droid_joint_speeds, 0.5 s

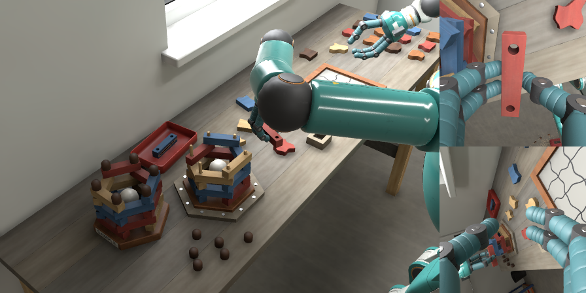R joints 95 88 -103 124 34 -5 -123, 489 -166 198, 56 66 -51, -33 -39 -86, 28, tips 0 -23 146, 12 22 147, -12 22 147. L joints 93 73 -84 108 -84 78 -52, 448 254 147, 0 1 -100, -27 -96 -1, 14, tips 0 15 144, 12 -16 145, -12 -16 145. Torso joints 477. Base. Camera -150 1027 924, 54 -54 -65, -71 -70 0

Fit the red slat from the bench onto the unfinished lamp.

[0.02, 0.01, -0.01, 0.01, 0.01, 0.00, 0.00, 0.78, 0.000, 0.000, 0.000, 0.000, 0.000, 0.000, 0.000, 0.000, 0.000, 0.00, 0.21, 0.08, -0.68, 0.17, 0.21, -1.07, 1.00, 0.000, 0.000, 0.000, 0.000, 0.000, 0.000, 0.000, 0.000, 0.000, -0.002, 0.000, 0.000, 0.000]
